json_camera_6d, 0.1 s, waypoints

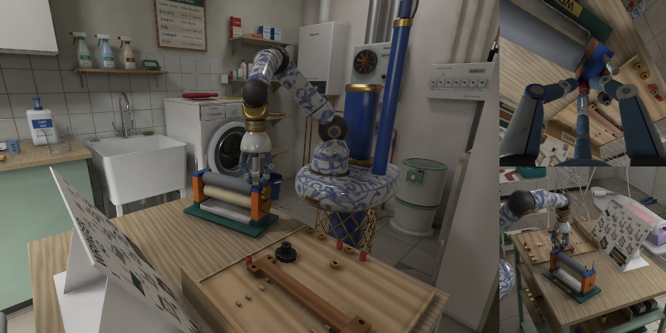R 18 42 786, 1 95 30, 84 15 -52, 20, tips 0 -17 146, 17 9 148, -15 9 147. Base. Camera 444, 1 -95 -30
{"arm": {"position": [0.018, 0.042, 0.786], "rotation": [0.545, -0.258, 0.798, 0.838, 0.153, -0.523], "gripper": 0.020, "thumb": [0.000, -0.017, 0.146], "index": [0.017, 0.009, 0.148], "middle": [-0.015, 0.009, 0.147]}, "base": [0.000, 0.000, 0.000]}

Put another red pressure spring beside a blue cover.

{"arm": {"position": [0.018, 0.042, 0.786], "rotation": [0.545, -0.257, 0.798, 0.838, 0.154, -0.523], "gripper": 0.030, "thumb": [0.000, -0.022, 0.147], "index": [0.021, 0.012, 0.147], "middle": [-0.020, 0.012, 0.147]}, "base": [0.000, 0.000, 0.000]}
